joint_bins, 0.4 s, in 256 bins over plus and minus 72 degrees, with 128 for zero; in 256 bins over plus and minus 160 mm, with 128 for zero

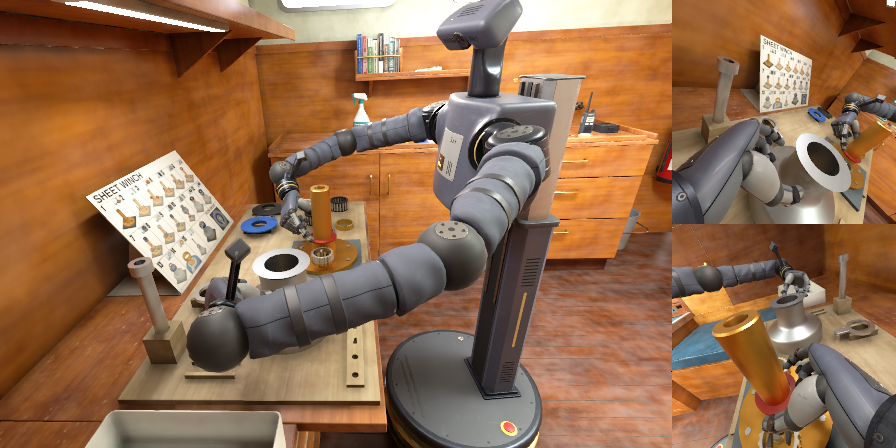R joints 74 27 -85 80 134 -58 -12, 474 44 103, -68 37 -63, 47 88 1, 54, tips 15 -2 124, 15 89 126, 7 45 63, -10 42 56, -22 42 51. L joints 73 51 -75 40 150 -90 -25, 581 344 143, -46 -76 -47, -86 52 1, 44, tips 15 -6 125, 15 -87 126, 6 -43 74, -10 -40 66, -21 -40 59. Torso joints 641. Base. Camera 454 867 510, -4 -90 -43, -100 6 -4

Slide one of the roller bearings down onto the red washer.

125 153 130 141 130 134 128 168 128 127 128 128 132 128 128 128 135 128 127 133 128 126 133 128 128 128 127 128 128 128 117 128 128 128 128 128 128 128 128 128 128 128 128 128 128 128 128 128 128 128
